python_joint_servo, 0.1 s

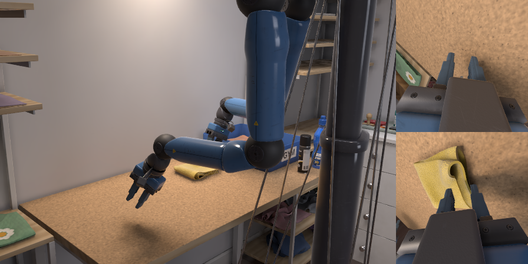R joints 40 11 75 26 -90 -13, 453 -404 71, 23 37 -90, -42 -80 -44, 32. L joints -11 -11 98 -6 -58 -78, 472 161 72, 50 0 -86, -86 1 -50, 29. Torso joints 776. Base. Camera -192 1171 615, 39 -88 -26, -91 -41 1
right.servo_j([0.701, 0.194, 1.307, 0.448, -1.573, -0.225])
right.gripper.move(0.032)
left.servo_j([-0.190, -0.186, 1.710, -0.110, -1.007, -1.359])
left.gripper.move(0.029)
torso.move(0.776)
base.move(0.000, 0.000, 0.000)

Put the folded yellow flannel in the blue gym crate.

right.servo_j([0.684, 0.179, 1.378, 0.400, -1.603, -0.210])
left.servo_j([-0.191, -0.186, 1.710, -0.111, -1.007, -1.358])
